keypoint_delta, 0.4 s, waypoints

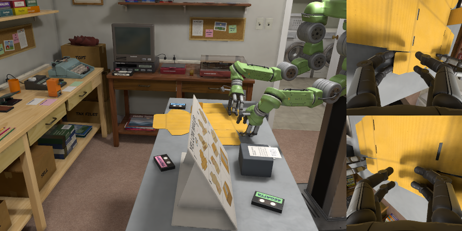R 339 612 1453, -11 79 -60, -10 59 80, 44, tips 18 -30 146, 18 29 146, -18 23 144, -18 -30 146. L 339 603 1248, -27 79 54, -14 -59 79, 45, tips 18 31 146, 18 -31 146, -18 -34 147, -18 31 146. Base. Camera 1522, 0 40 92, 100 -1 0

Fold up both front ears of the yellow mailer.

R501508499501496496501502503t500500500i500502501m500515504r500500500 L499471522499496505499502499t500500500i500500500m500506500r500500500 B500500500
